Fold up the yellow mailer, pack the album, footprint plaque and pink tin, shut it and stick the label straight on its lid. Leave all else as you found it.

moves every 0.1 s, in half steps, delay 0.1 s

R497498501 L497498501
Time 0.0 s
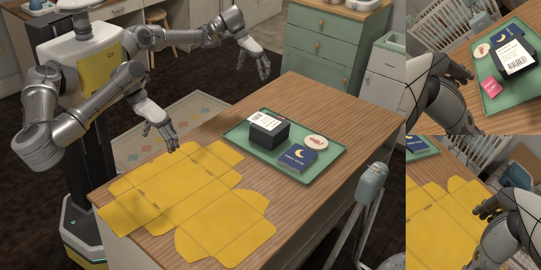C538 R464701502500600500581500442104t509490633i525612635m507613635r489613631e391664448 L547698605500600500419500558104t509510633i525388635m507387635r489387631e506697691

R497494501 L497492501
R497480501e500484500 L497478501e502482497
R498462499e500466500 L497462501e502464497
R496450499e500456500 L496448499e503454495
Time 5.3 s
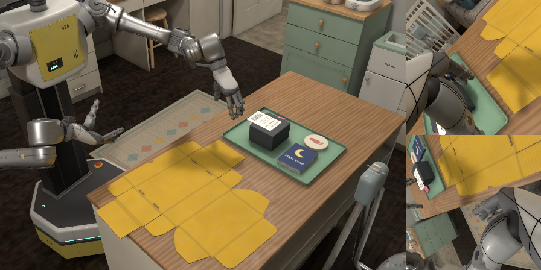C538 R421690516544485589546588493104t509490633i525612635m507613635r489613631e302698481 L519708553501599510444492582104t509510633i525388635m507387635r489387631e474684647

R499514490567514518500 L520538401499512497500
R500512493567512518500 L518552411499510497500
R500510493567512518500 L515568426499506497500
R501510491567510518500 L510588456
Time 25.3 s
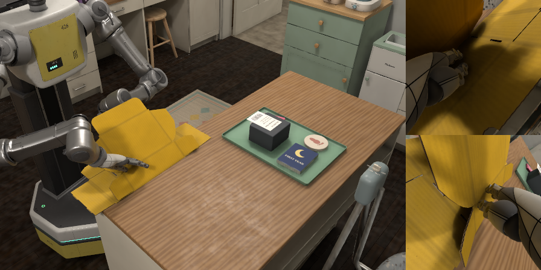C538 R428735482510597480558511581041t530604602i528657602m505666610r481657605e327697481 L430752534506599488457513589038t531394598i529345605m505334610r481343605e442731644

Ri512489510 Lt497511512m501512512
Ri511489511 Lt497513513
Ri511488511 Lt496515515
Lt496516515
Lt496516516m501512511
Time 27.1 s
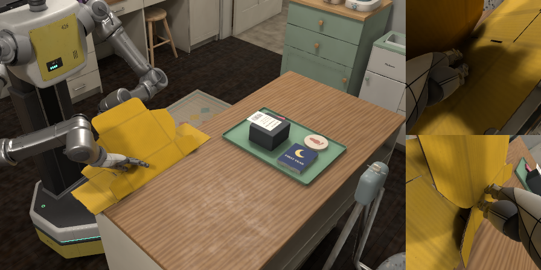C538 R428735483510597480558510581040t530604602i529655604m505666610r481657605e327697481 L430752534506599488457513589038t531394599i529345605m505336611r481343605e442731644

Lt496516516
Ri511486512 Lt496517516m500508508
Lt496517517
Lt495518517
Lm500507507
hold
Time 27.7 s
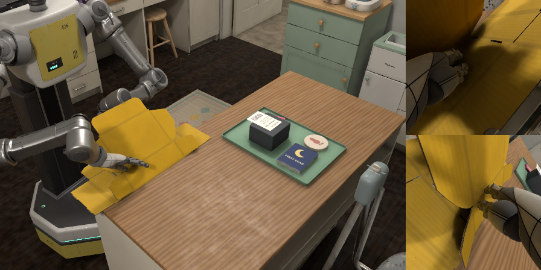C538 R428735483511597480558510581040t530604602i529655604m505666610r480657605e327697481 L430752534506599488457513589037t531394599i529345605m505336611r481343605e442731644

Lt495519518
Lm500506507
Lm500506506
Lt495519518
Lt495520518m500506506
Ri511486512
Lt495520519m500505505
hold
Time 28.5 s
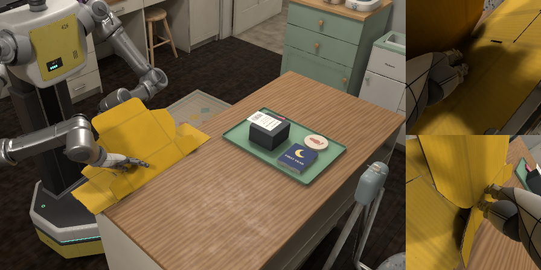C538 R428735483511597480558510581040t530604602i529655604m505666610r481657605e327697481 L430752534506599488457513589037t531394599i529345605m505335611r481343605e442731644

Lt495521519
Lt495520519
Ri511487513
Lm500504505
Ri511487512 Lt495521519m500504504
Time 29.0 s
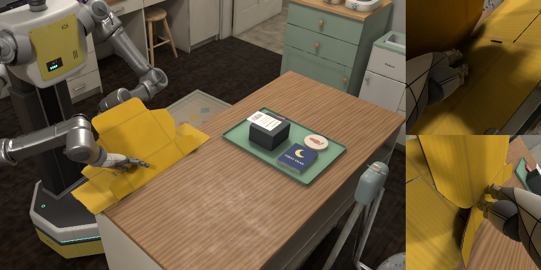C538 R428735483510597480558510581040t530604602i529655605m505666610r480657605e327697481 L430752534505599488457513589038t531395600i529345605m505335611r481343605e442731644

Ri510482515 Lt495520519
Ri511488510
Ri511490508 Lt495521519m500504504
Ri511491506
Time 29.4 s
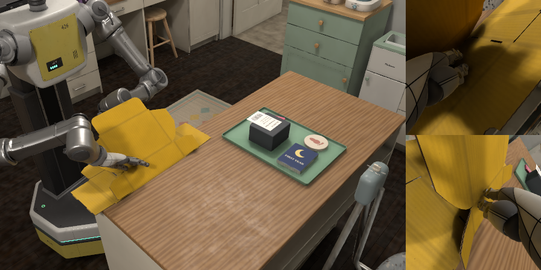C538 R429734483511597480558510581038t530604602i529651609m505666610r481657605e327697481 L430752534505599488457513589038t531394599i529345605m505335610r481343605e442731644

Ri511491506
Ri510492505 Lt495522520
hold
Ri510492505 Lt494523520
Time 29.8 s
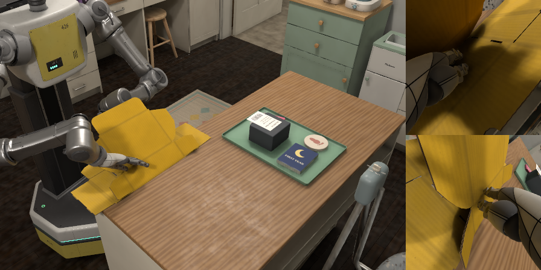C538 R428735483511597480558510581039t530604602i529654606m505666610r481657605e327697481 L430752534505599488457513589037t531394599i529345605m505335611r481343605e442731644

Ri510491506
Ri510489508 Lt494523521
Ri510492507
Ri510493506
Lt495521519
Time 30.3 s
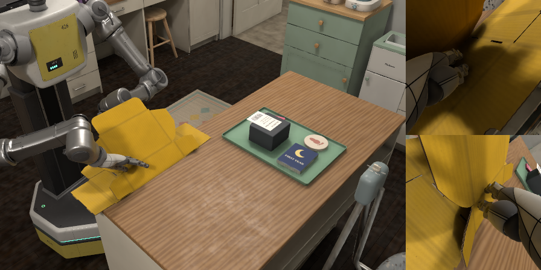C538 R428735482510597480558510581040t530604602i529655603m505666610r481657605e327697481 L430752534505599488457513589038t531395600i529345605m505335611r481343605e442731644

Ri510493507 Lt495520519m500503504
Ri510493507
Ri510493508 Lt495521519m500502503
Ri510491509
Ri509490510
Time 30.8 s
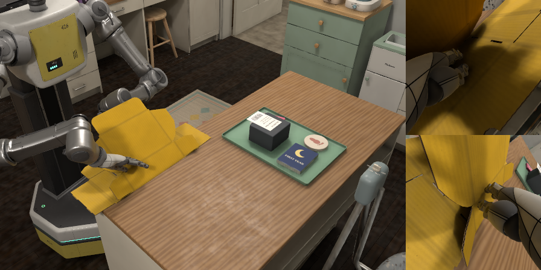C538 R428735482510597480558511581040t530604602i529656603m505666610r481657605e326697481 L430752534505599488457513589038t531395600i529345605m505335611r481343605e442731644

Ri509489511 Lt495522520m499502502
Ri509489511
Lt494523520
hold
Ri509490509
Lt494524521
Lt495521519
Lt495520519
hold
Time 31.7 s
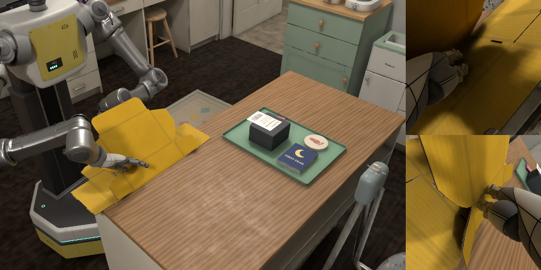C538 R428735482511597480558510581040t530604602i529655605m505666610r480657605e327697481 L430752534505599488457513589038t531394599i529345605m505335611r481343605e442731644

Lt495521520m500502502
hold
Ri508490508
Lt495520519
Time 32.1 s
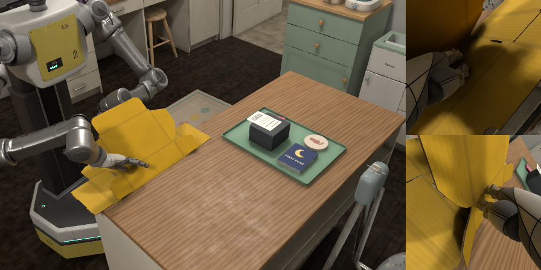C538 R428735482511597480558510581040t530604602i529655605m505666610r481657605e327697481 L430752534505599488457513589039t531395599i529345605m505334610r481343605e442731644

Lt495519519
Ri508489510
Lt495518519
R497510501492494504500
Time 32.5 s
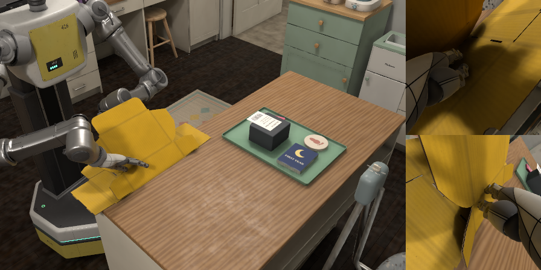C538 R428735483510597480558510581039t530604602i529655604m505666610r481657605e327697481 L430752534505599488457513589039t531395599i529345605m505334610r481343605e442731644

R503506492494488494500
R509498479498480482500i508489511
R514492468502476472500 Lt495518518
R519488464504476464500i506493506 Lm499503503
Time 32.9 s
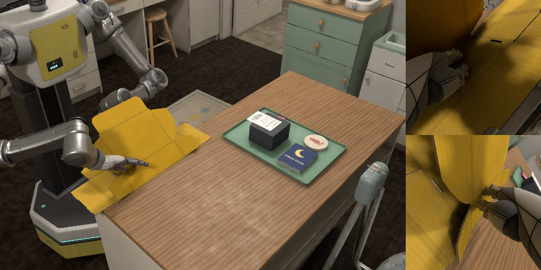C538 R430734480521596483552504585037t530604602i532649611m505666610r481657605e326698481 L430752534505599488457513589038t531394599i529345605m505334610r481343605e442731644

R523488465505478463500i505498501
R530488462508480462500i504500499
R536490449513484463500i502501499 Lt495519517
R538492432519490464500i500502498 L500518507
